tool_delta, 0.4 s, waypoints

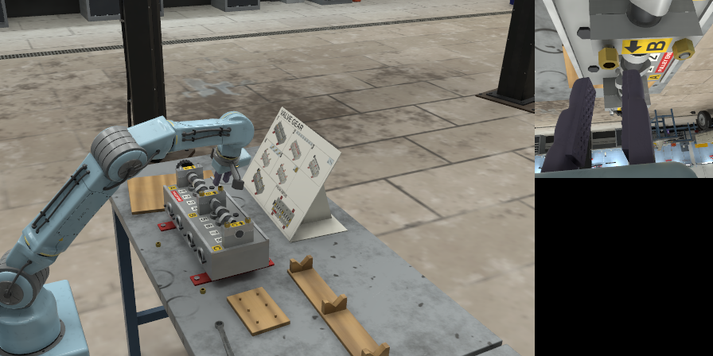R -125 719 1468, -27 91 32, -76 0 -65, 22. Base. Camera 922, 1 43 90, 100 -1 0

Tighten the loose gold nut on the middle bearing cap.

R495501490499527500500 B500500500
